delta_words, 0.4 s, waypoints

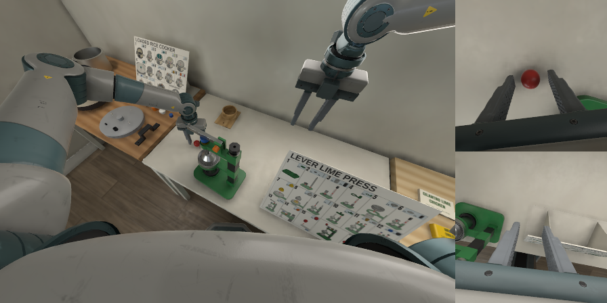R 230 347 321, 0 100 0, 92 0 -40, 42. L -167 669 479, 0 100 0, 99 0 -11, 61. Base. Camera 698, 0 85 53, 100 0 0

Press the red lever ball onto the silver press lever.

R right 0 L left 1 down 8 tipaway 0 B500500500
